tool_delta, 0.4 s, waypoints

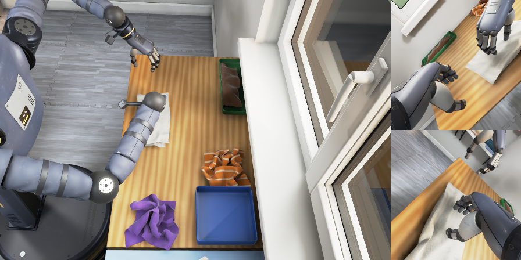R -109 1057 845, 0 100 2, -8 -2 100, 51, tips 14 14 125, 21 80 126, 4 80 125, -13 80 122, -28 83 110. L -151 994 1038, 0 100 -3, -97 0 25, 56, tips 15 -12 124, 21 -82 125, 4 -82 125, -13 -83 122, -27 -85 109. Base. Camera 1846, 4 80 59, 100 -5 0

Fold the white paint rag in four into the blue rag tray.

R500500512500500500501t500500500i500499500m500499500r500499500l500499500 L500500500500500500501t500500500i500500500m500500500r500500500l500501500 B500500500
